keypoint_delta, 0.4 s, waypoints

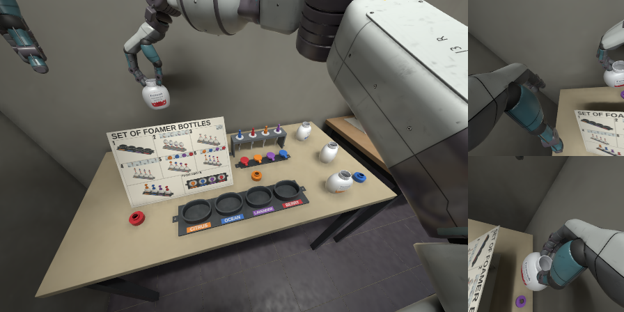R -307 195 611, 0 100 1, -99 0 15, 32, tips 22 30 153, 33 82 155, 9 82 154. L -431 80 391, 0 100 -1, 72 -1 -70, 119, tips 21 14 152, 30 -130 154, 6 -130 154. Base. Head -14 44. Camera 583, 0 69 72, 100 0 0

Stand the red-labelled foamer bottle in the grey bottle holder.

R577473467485500500515501499t501514497i499494498m500494498 L501501500499500500499500500 B500500500
